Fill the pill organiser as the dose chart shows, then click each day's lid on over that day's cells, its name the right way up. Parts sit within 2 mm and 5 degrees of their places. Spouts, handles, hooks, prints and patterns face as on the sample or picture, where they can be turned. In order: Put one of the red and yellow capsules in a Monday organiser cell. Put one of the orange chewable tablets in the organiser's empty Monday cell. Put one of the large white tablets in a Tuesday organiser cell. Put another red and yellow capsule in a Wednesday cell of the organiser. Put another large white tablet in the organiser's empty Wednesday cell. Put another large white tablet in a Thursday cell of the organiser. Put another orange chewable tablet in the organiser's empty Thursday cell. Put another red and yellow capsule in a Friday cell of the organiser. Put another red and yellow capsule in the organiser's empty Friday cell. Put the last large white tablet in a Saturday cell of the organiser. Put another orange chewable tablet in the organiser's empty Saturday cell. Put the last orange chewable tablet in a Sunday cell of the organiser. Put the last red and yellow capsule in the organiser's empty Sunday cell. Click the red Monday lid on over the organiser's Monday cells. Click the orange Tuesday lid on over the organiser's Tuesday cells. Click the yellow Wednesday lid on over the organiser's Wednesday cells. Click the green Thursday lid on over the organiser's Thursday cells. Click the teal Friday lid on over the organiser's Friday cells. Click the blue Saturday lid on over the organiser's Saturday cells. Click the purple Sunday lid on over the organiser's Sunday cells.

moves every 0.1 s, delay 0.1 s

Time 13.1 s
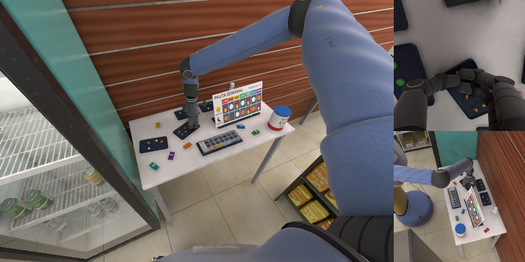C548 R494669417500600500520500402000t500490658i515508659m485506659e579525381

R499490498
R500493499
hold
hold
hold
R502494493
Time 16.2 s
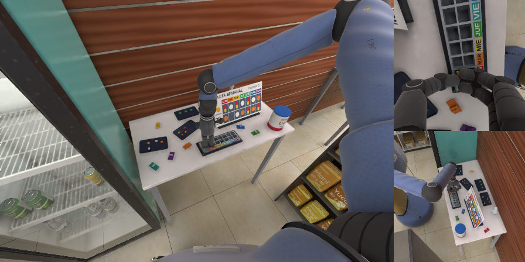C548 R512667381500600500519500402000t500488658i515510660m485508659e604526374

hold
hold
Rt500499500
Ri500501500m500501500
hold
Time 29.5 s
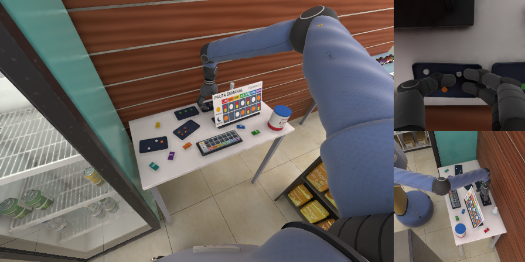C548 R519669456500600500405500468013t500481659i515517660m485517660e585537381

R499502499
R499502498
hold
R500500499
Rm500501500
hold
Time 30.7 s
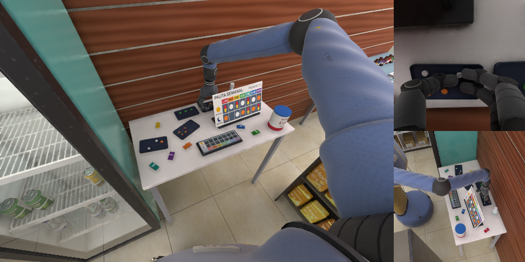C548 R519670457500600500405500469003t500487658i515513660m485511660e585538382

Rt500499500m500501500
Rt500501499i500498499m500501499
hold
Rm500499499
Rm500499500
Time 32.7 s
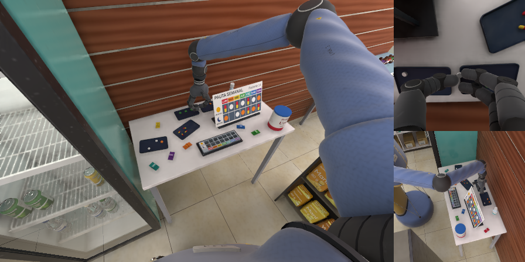C548 R503663444500600501405500469001t500487658i515513660m485509659e582533382

R485497447e508497498
R495497445500498500500m500501500e517498496
R504497444e522500495
R513497446499498500500e528499493
R518497448499497500500e529499492
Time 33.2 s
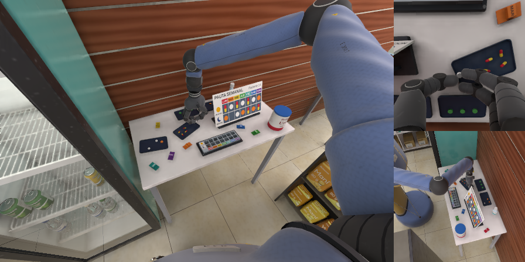C548 R499662415500600501406501467002t500487658i515513660m485510659e589531380

R524498450499497500500e532501490
R528499453498498500500e536500488
R530501459498498500500e533503488
R529503466499498500500e532504488
R522507477499498500500e524506491
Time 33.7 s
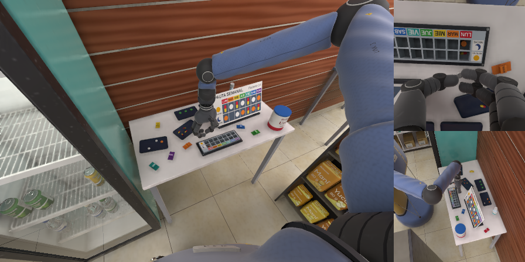C548 R513662391500600501407500462002t500487658i515513660m485510659e606529374

R515509486
R507507494
R502503498
R500501499
hold
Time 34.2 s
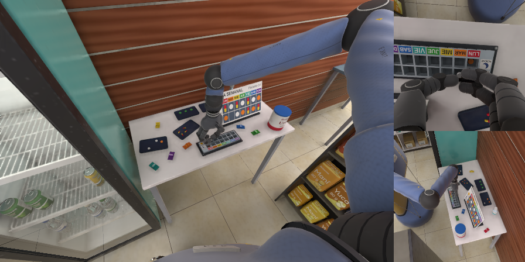C548 R519666386500600500408500461002t500487658i515513660m485510659e613532371

Rt500500501
hold
hold
R499500499
R500501499t500501499i500499499
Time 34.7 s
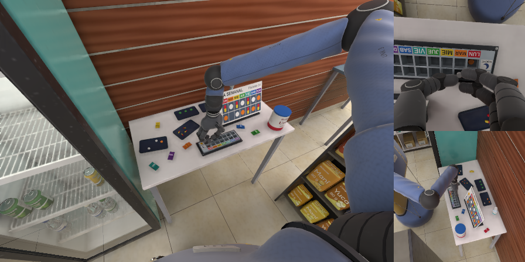C548 R519666386500600500408500461002t500486659i515512660m485510659e613532371

Rt500500499i500499500
Rt500499500i500501500m500501500
R499499498t500497500i500502500m500503500
Rt500496500i500504500m500504500
Rt500491500i500509500m500510500
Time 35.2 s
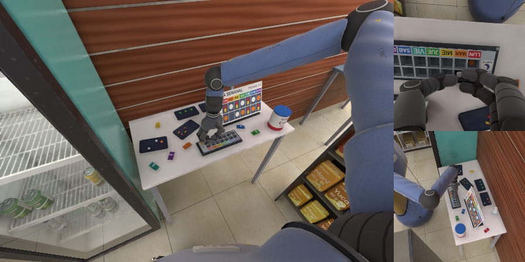C548 R519667385500600500408500461006t500485659i515514660m485511659e614532372

Rt500493500i500507500m500509501
hold
hold
hold
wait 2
R494494503501498500500t500505500i500496500m500496500
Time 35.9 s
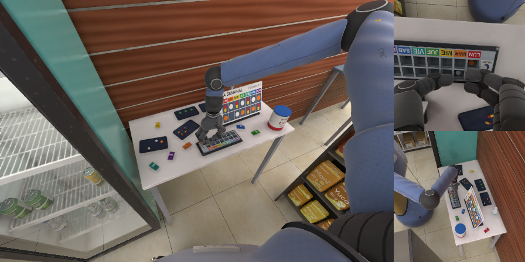C548 R519667385500600500408500461022t500477659i515521660m485521660e613532372

R487491507501496500500t500502500i500499500m500499500
R477491514502494501500t500504500i500497500m500497500
R468493520503492501500t500501500i500499500m500499500
R463495524503490501500e471496511
R461497525503490502500i500499500e469498511
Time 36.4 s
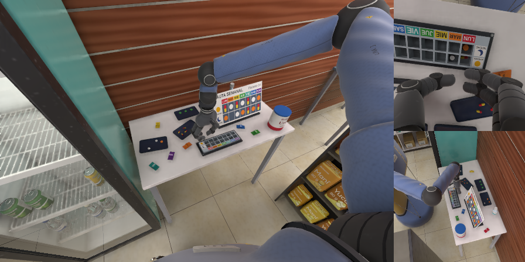C548 R510664392499600502412500453015t500481659i515518660m485518660e606531375

R461499525504490503500m500499500e470503510
R462500524504490503500e472504509
R465503522503490502500t500501500
R469503520503492502500
R477505515503494502500
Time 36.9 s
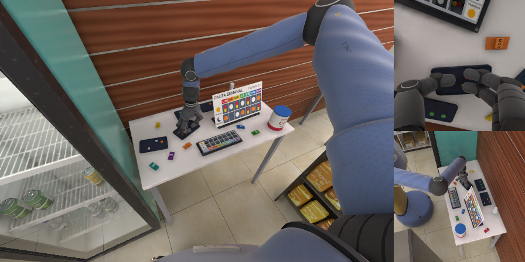C548 R489664406495600506423500437014t500481659i515518660m485517660e588531380

R485505509502496502500
R492504504
R496502501501499501500
hold
hold
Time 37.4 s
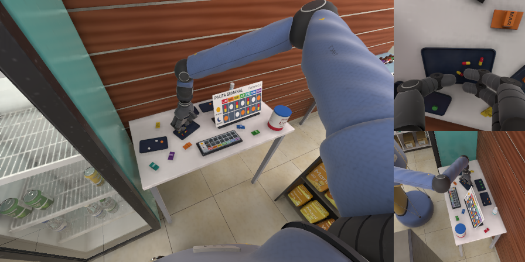C548 R482667411492599508427500432013t500482659i515518660m485517660e583533382

hold
hold
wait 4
R499501499500495500500
R498503499500491500500
R498503499500494500500
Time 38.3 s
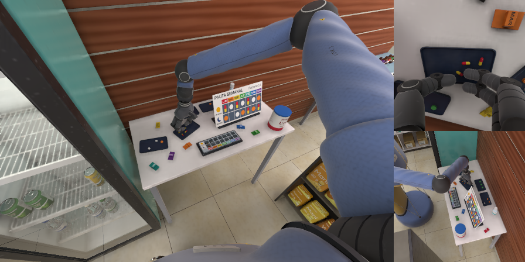C548 R482668411491599508429500429013t500482659i515518660m485517660e583534382

R499502499
hold
R499500499
Rt500504500i500496500m500496500
Rt500505500i500495500m500495500
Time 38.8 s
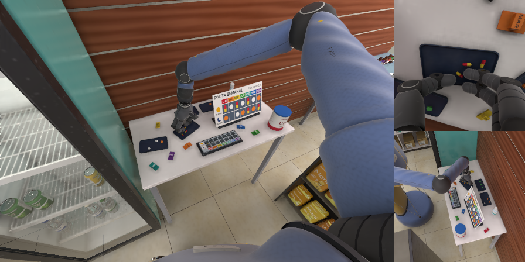C548 R481669411491599508433500426013t500482659i515518660m485517660e583535382

Ri500495500m500495500
Rt500504500i500495500m500495500
Rt500504500i500495500m500495500
Rt500504500i500495500m500495500
R500498499t500501500i500499500m500499500
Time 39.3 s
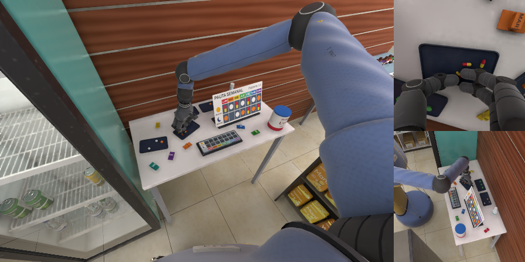C548 R481669411491599508433500426000t500488659i515510660m485510660e583535382

R500497499t500501498i500498498m500500499
R499496499t500502497i500497497m500500499
R499493499i500497498
R499492499t500503498i500496498m500498499e499493499
R499494499t500503499e497496500
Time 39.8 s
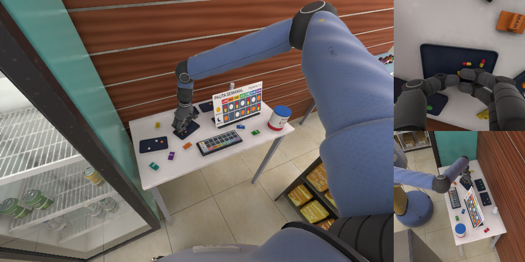C548 R481668411491599508433500426000t500489658i515510660m485508659e583534382

Rm500499500
hold
hold
R500498499
hold
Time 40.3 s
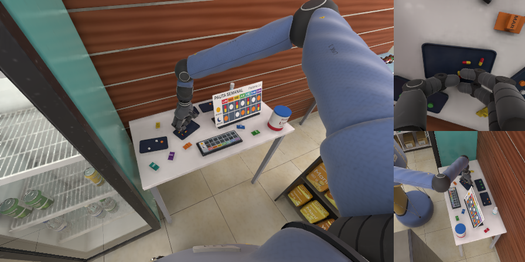C548 R481667411491599508433500426000t500489658i515510660m485507659e583532382

hold
R500498499
hold
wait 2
R501491498
R505482496500500499500t500502499
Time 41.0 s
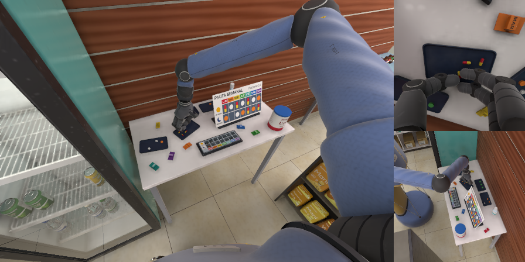C548 R482667411491599508433500426000t500489658i515510660m485507659e583532381

R515475490
R525472484499500498500
R535477480498500497500e530484489
R540484478497500497500e531488488
R543491476497500497500e535493487
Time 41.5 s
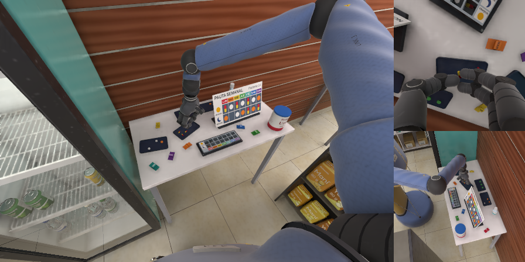C548 R492655405493600507433501426000t500489659i515510660m485507659e594524377

R543497476497500497500e535497487
R543504476497500497500
R541509477497500497500
R536515480497500497500
R528520484498500497500
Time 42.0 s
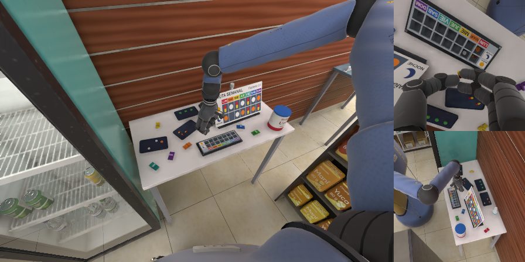C548 R516656393497600502433500426000t500489659i515510660m485507659e613523370

R517520489e509511498
R508518494499500499500e501510501
R502511497
R500504499
hold
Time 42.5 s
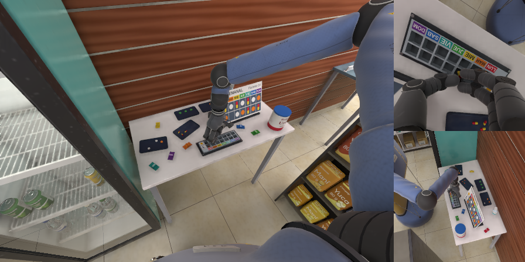C548 R525666388500600500433500426000t500489659i515510660m485507659e617528369

hold
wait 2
R499499499
R498499499
hold
R499499499
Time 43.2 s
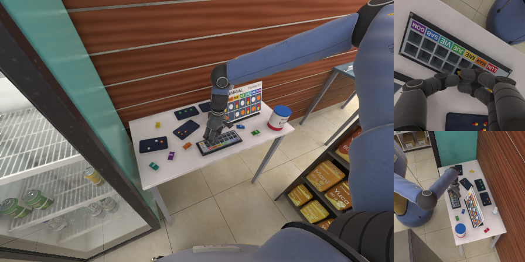C548 R524666388500600500433500426000t500489659i515510660m485507659e617528369

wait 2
R500500498
R500501498t500501499i500497498
Rt500501500i500499499
Rt500499500i500501500m500501500
R499499499t500498500i500503500m500503500
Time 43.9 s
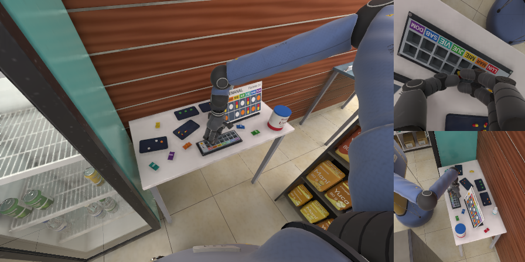C548 R524667388500600500433500426000t500489659i515510660m485507659e617529369

Rt500496500i500504500m500504500
Rt500494500i500506500m500508501
Rt500495500m500507501
hold
Rm500503500
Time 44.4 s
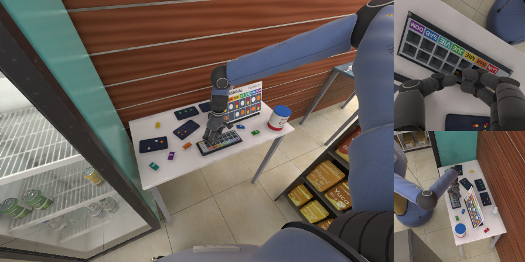C548 R524667388500600500433500426010t500483659i515516660m485514660e617529369

hold
Rm500501500
hold
hold
R491496498500502500500
R481492496500505500500
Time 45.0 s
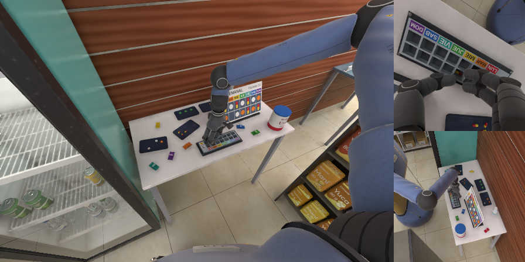C548 R524667388500600500433500426013t500482659i515517660m485517660e617529369

R468492495500509500500
R456494493500513500500e462501516
R449495492500514500500e455501517
R446495491501515500500e453502516
R446497491500515500500
